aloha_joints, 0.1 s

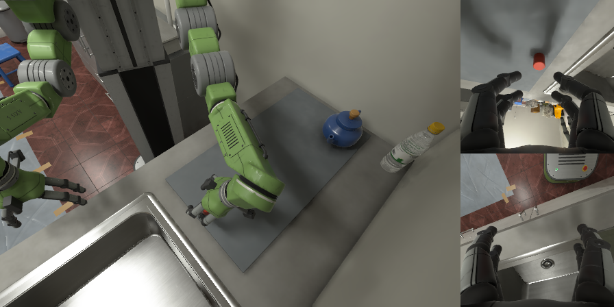R joints 18 -30 83 61 117 151 10, 431 -308 85, 0 0 -100, 0 100 0, 126, tips 18 -74 147, 18 74 147, -18 74 147, -18 -74 147. L joints -6 38 32 24 140 151 -101, 563 56 74, -39 -32 -86, 64 -77 0, 51, tips 19 34 147, 18 -34 146, -18 -33 146, -18 34 146. Torso joints 789. Base. Camera 790 4 652, -49 27 -83, 40 91 5
[-0.104, 0.668, 0.557, 0.411, 2.449, 2.638, -1.768, 0.41, 0.019, 0.034, 0.147, 0.018, -0.034, 0.146, -0.018, -0.033, 0.146, -0.018, 0.034, 0.146, 0.308, -0.525, 1.449, 1.064, 2.050, 2.633, 0.171, 1.00, 0.018, -0.074, 0.147, 0.018, 0.074, 0.147, -0.018, 0.074, 0.147, -0.018, -0.074, 0.147, 0.789, 0.000, 0.000, 0.000]

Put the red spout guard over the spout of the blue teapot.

[-0.101, 0.671, 0.552, 0.410, 2.450, 2.636, -1.769, 0.41, 0.019, 0.034, 0.147, 0.018, -0.034, 0.146, -0.018, -0.033, 0.146, -0.018, 0.034, 0.146, 0.307, -0.524, 1.448, 1.064, 2.050, 2.633, 0.172, 1.00, 0.018, -0.074, 0.147, 0.018, 0.074, 0.147, -0.018, 0.074, 0.147, -0.018, -0.074, 0.147, 0.789, 0.000, 0.000, 0.000]
